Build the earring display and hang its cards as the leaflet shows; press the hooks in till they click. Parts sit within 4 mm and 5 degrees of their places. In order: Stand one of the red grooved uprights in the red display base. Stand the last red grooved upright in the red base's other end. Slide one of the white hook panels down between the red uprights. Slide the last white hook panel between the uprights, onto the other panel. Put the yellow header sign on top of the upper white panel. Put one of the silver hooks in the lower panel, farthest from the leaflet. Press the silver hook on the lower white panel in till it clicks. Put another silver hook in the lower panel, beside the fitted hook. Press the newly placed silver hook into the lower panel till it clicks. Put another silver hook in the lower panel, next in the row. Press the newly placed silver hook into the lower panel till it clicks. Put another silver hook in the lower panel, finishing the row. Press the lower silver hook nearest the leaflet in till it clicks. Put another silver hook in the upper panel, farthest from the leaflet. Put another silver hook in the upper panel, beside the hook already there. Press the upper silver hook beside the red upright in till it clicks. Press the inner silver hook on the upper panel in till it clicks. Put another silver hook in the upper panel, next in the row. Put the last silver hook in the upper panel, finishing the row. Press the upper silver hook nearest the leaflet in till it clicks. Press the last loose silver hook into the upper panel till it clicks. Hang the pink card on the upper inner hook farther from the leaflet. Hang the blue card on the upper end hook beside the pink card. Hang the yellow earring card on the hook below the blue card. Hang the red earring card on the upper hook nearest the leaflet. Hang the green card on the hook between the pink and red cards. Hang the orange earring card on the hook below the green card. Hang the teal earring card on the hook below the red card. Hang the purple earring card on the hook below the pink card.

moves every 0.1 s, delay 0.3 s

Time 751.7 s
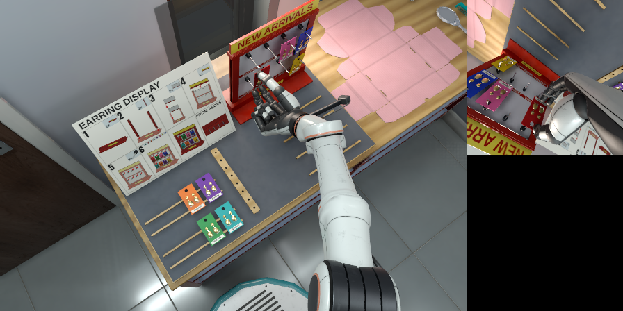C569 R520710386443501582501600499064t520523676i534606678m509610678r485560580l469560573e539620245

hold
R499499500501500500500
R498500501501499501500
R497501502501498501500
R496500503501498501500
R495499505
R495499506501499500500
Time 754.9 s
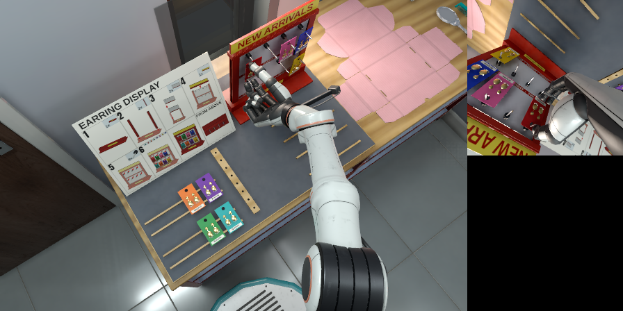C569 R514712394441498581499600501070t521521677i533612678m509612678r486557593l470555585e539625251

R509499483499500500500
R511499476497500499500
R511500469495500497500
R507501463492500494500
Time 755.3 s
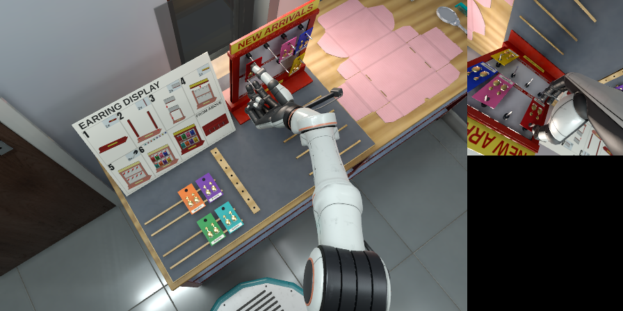C569 R517712391441499581499600501070t521521677i533612678m509612678r486557594l470555585e540623249

R501504459488500491500
R493506457486500490500
R487508458485500489500
R484509459484499489500
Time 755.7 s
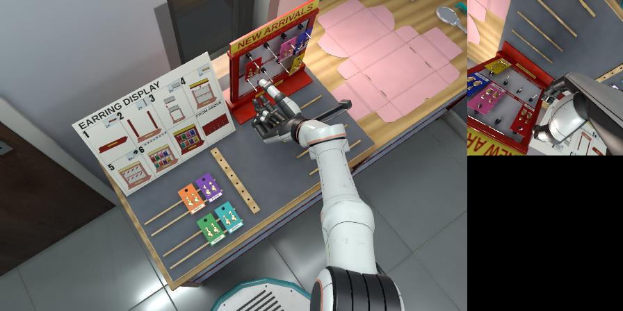C569 R521713377441510580506599492070t521521677i533612678m509612678r486557594l470555585e539616238

R482510459483500489500
R480512459483500488500
R478512459483500488500
R477513458482500488500
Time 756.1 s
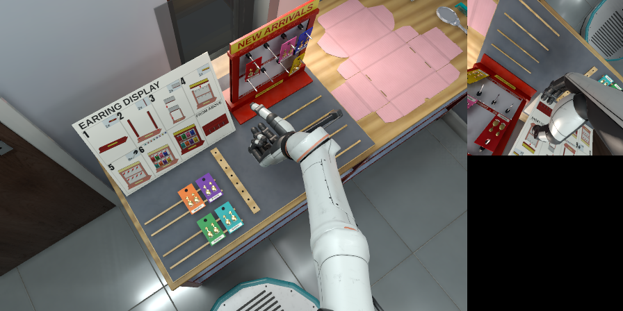C569 R516719358445537575521593470070t521521677i533612678m509612678r486557594l470555585e534611227

R476514458482500487500
R476515458482500487500
R475516458481500487500
R474516459482500488500
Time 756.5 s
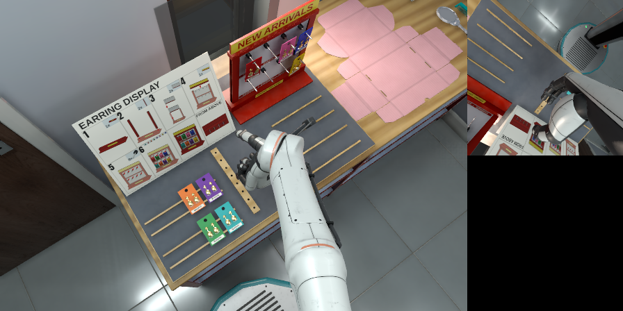C569 R507726339455563563536577448070t521521677i533612678m509612678r486557594l470555585e529609223

R474517460482500488500
R474518460481500488500
R473520460481500488500
R474522461482500488500
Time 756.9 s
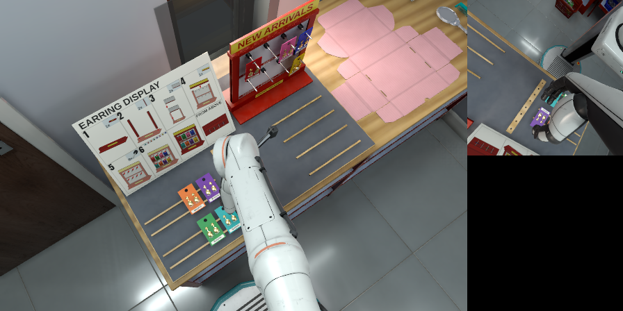C569 R497734320469585543549553430070t521521677i533612678m509612678r486557594l470555585e522611228

R475522464483500488500
R479521470485500490500
R484519476487500492500
R490516484491500495500
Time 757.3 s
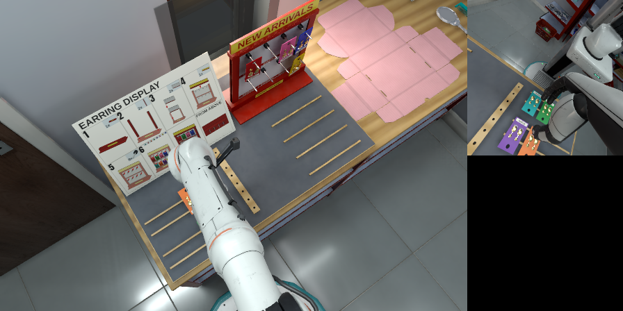C569 R488743301487597519556523420070t521521677i533612678m509612678r486557594l470555585e510618237

R493512490494500497500
R496507494496500498500
R499504496
hold
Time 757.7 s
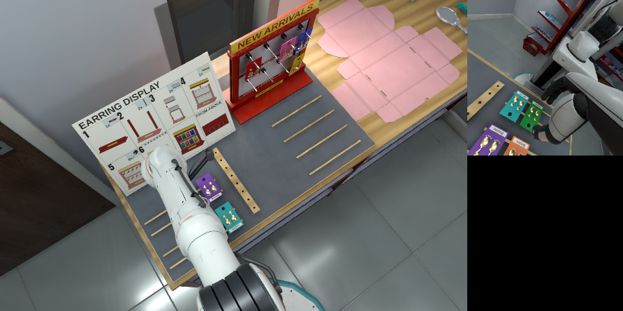C569 R482751292498600503557503418070t521521677i533612678m509612678r486557594l470555585e502625244

R501500499
hold
hold
hold
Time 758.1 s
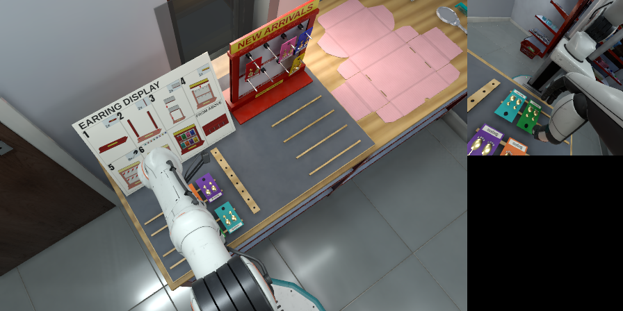C569 R481753290500600500557500418070t521521677i533612678m509612678r486557594l470555585e501627245

hold
R502500500
hold
hold
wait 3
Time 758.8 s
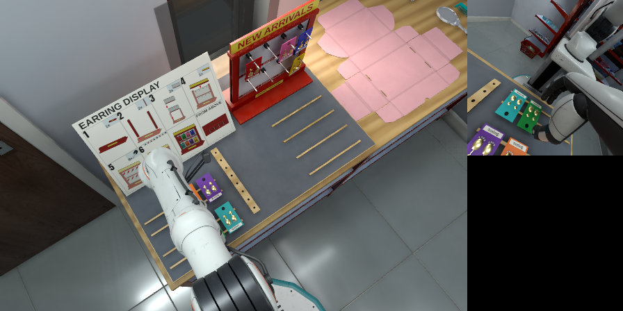C569 R481753291500600500557500418070t521521677i533612678m509612678r486557594l470555585e502627245

hold
R501505499
R500511499
R500516499499500499500
R500517499
R501514499
R501507499
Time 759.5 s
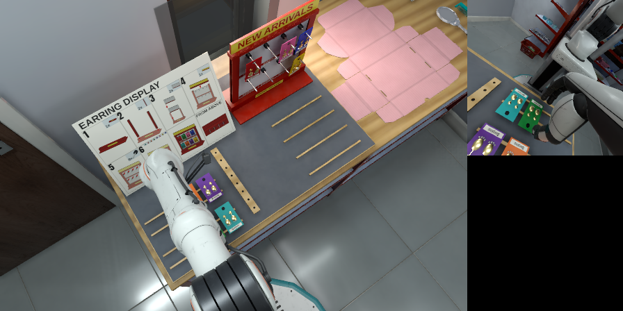C569 R481757291500600500557500418070t521521677i533612678m509612678r486557594l470555585e500629247

hold
hold
Rt500505500i500495500m500495500
hold
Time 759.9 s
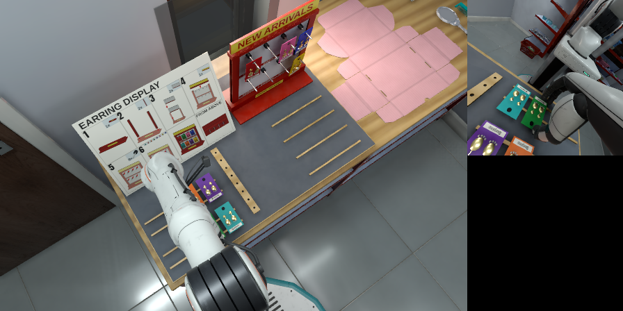C569 R481761291501600499557499418070t521521677i533612678m509612678r486557594l470555585e499631249

Ri500495500m500495500
R501500499t500505500i500495500m500499500
Rt500499500i500495500
R501500499500500500500t500501500i500499500
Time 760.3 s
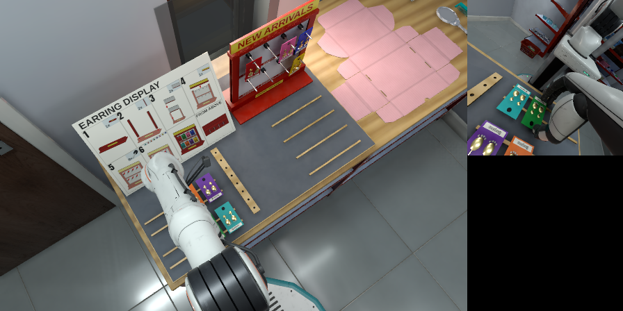C569 R481761291500600499557499418065t521523677i533608678m509610678r486557594l470555585e499631249

Rt500506499i500497499m500496499r500500499l500500499
Rt501512498i499495499m500494498r500500496l501500496
R501500500t501516498i499493499m500492498
Rr500500496l502501496
Rr500500496l501501496
Rr500500496
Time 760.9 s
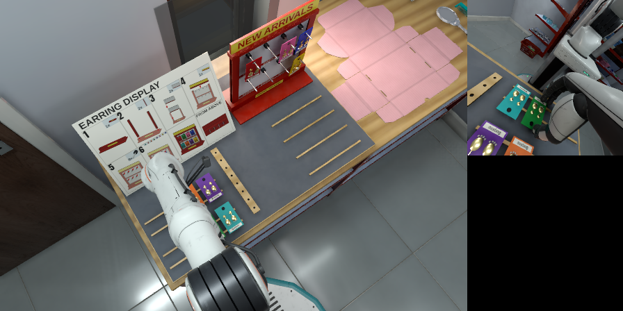C569 R481761291500600499557499418064t521522676i534606678m509610678r486557591l470555583e499631249

Rr500501496l500501497
Rt502516498r500501496l500501497
R501500499
Rr500501496l500501497
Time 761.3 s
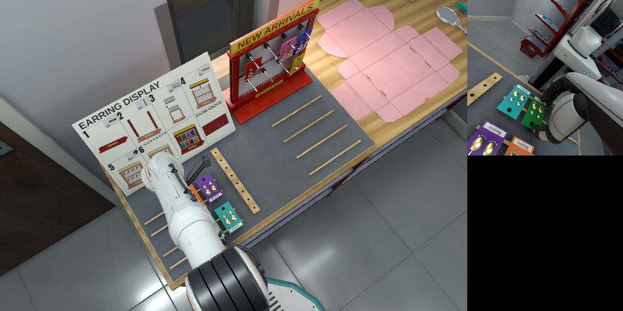C569 R481761291501600499557499418064t520523677i534606678m509610678r486557587l470556578e499631249

hold
Rr499501497l500501497
hold
Rr499502498l500501498
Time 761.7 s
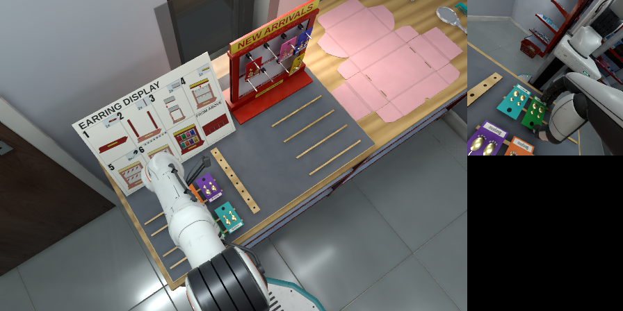C569 R481761291500600499557499418064t520523677i534606678m509610678r486558582l470558575e499631249

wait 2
R501498499
R501495500
R503487502502500501500
R505479506505500503500
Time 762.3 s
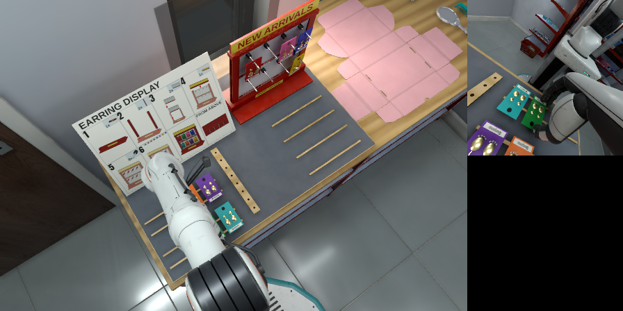C569 R481761291500600499557499418064t520523677i534606678m509610678r485560579l469559572e499630249

R511471513508500506500
R517468520511500507500
R521469528513500509500
R524472533515500510500
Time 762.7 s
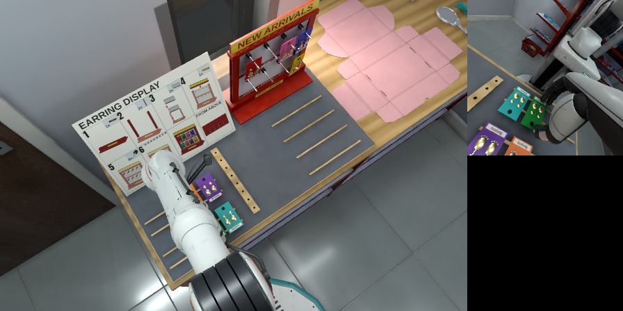C569 R482755293497600504557505418064t520523677i534606678m509610678r485560579l469559572e504624243

R527476537516500510500
R527478538515500510500
R527480539515500510500
R528482539516501510500
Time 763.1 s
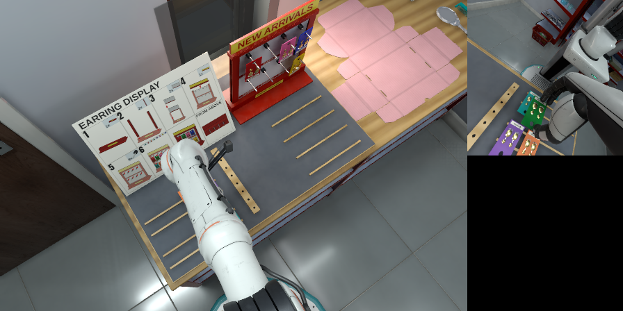C569 R491742307483595525554530422064t520523677i534606678m509610678r485560579l469559572e516615234

R528483540517501510500
R527483540517500510500
R527484540516500510500
R527485542516500510500
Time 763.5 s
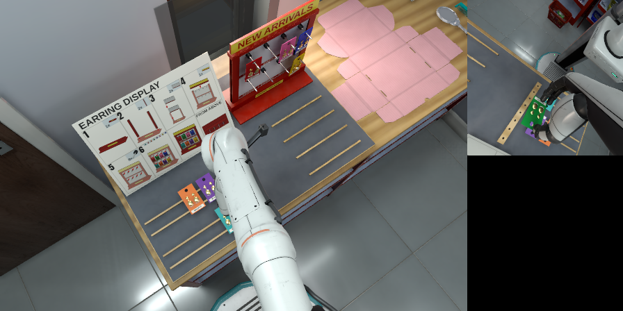C569 R502733326468583546547555431064t520523677i534606678m509610678r485560579l469559572e525611229

R526486542516500510500
R526487542517500511500
R526487543517500511500
R526487543516501510500
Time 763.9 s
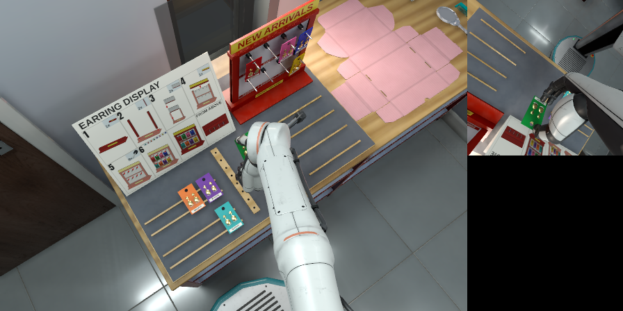C569 R513725346457565563537576447064t520523677i534606678m509610678r485560579l469559572e531611229

R524489543516501510500
R523489544517500510500
R521490543516500510500
R518490541515501510500
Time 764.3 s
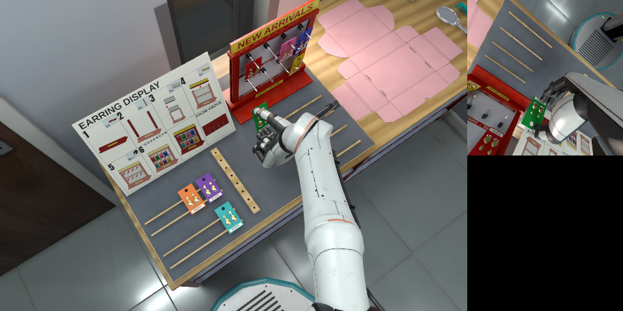C569 R523718366448540575523591467064t520523677i534606678m509610678r485560579l469559572e537614236

R513492536513501509500
R509494529511500507500
R504496522509500505500
R501497516506500504500
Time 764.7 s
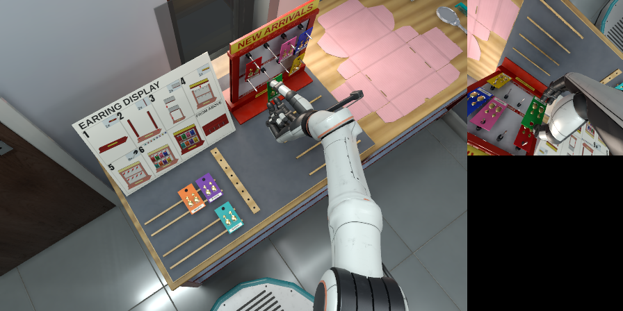C569 R532713385445515582509599488064t520523677i534606678m509610678r485560579l469559572e543621246

R498498509504500503500
R498499504
R498500501
hold
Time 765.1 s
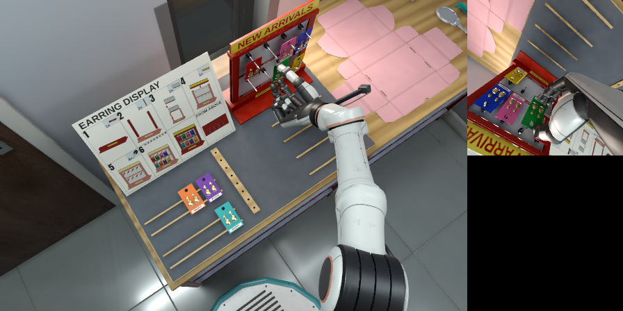C569 R534710394443502582502600499064t520523677i534606678m509610678r485560579l469559572e545625251

hold
hold
hold
hold
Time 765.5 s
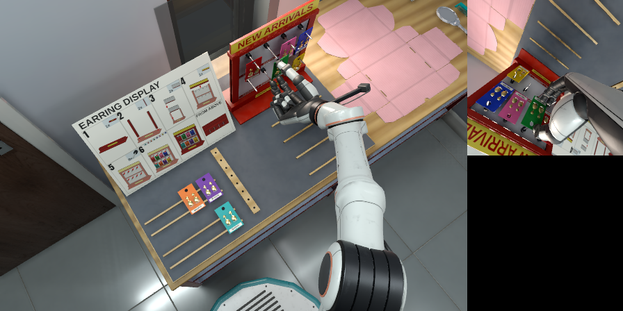C569 R533711395444501583501600500064t520523677i534606678m509610678r485560579l469559572e545626252

R498498498
hold
hold
hold
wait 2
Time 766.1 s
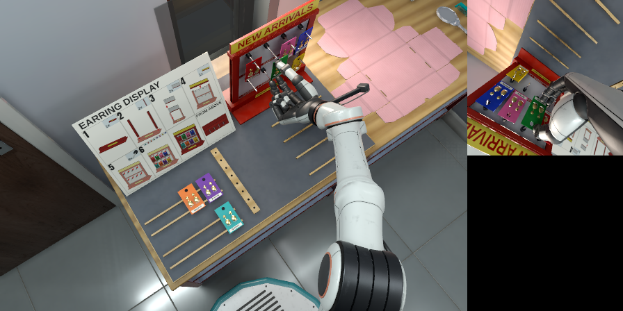C569 R533711395444501583501600500064t520523677i534606678m509610678r485560579l469559572e545626252

hold
R499498499501500501500
R498499500501499501500
R497499501500497501500
R496499502500497501500
R495499504
R494499506501499500500
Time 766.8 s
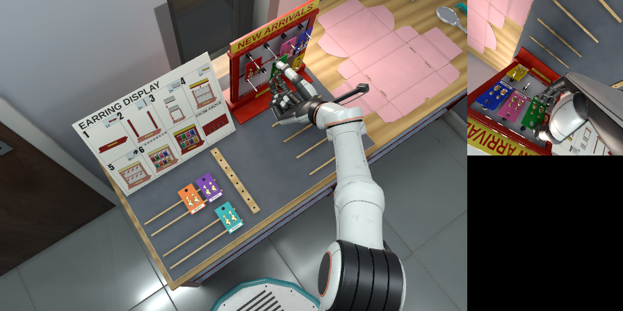C569 R532711396442500581500600500064t520523677i534606678m509610678r485560579l469559572e545627253

R493498508
R493499509
R493499509
R494500507
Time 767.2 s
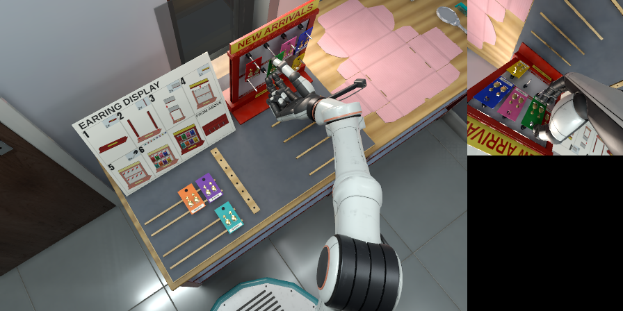C569 R530710399440499580499600501064t520523677i534606678m509610678r485560579l469559572e545629255

R496500504
R498500501
R500500499
hold
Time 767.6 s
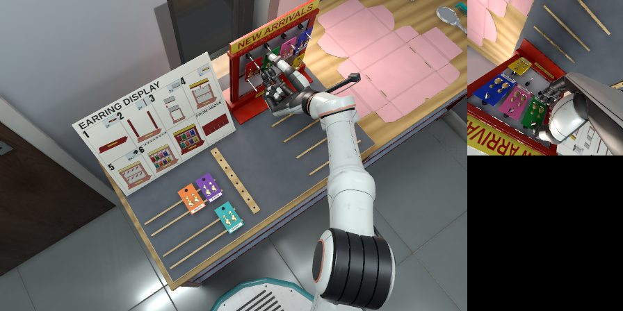C569 R527711402440499580499600501064t520523677i534606678m509610678r485560579l469559572e544631257

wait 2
Rr500501500
Rt502512498i500496499m500494498r500500502l501499502
Rt501504500i500502500m500499499r500498509l501497508
Rt501499500i500505500m500502500r500498508l501498508
Rt501498500i500506500m500502500r500498511l501498509
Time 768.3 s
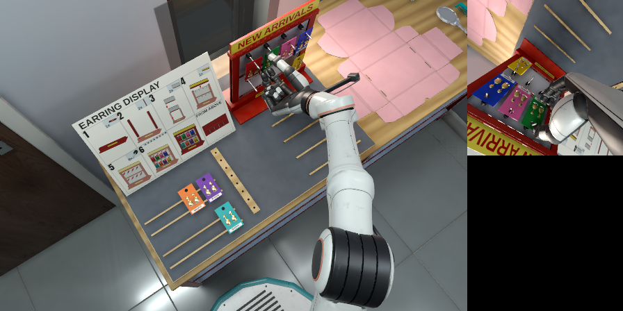C569 R527711403440499580499600501064t520523677i534606678m509610678r486560579l469559572e544631258

Rt501497500m500502500l501499506
Rt500498500r500498504
Rr500500502
Rr500500501
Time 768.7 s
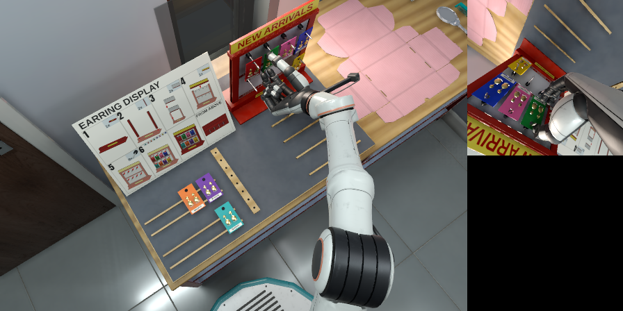C569 R527711403440499580499600501068t521522676i534611678m509612678r486558591l470556582e544631258

R500498498
hold
R501498497
R501499497
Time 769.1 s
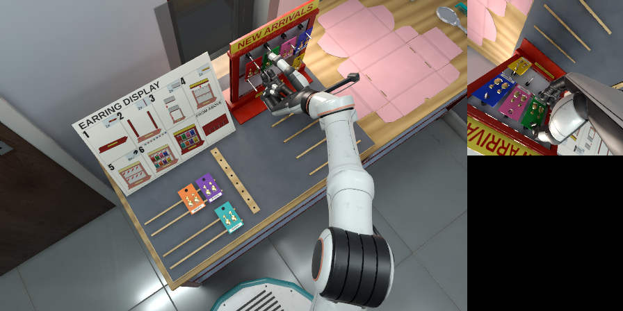C569 R527711403440499580499600501070t521520677i534612678m509612678r486557594l470556584e544631258

R502499495
R503499493
R506498489
R509498484499500500500
R510499476497500499500
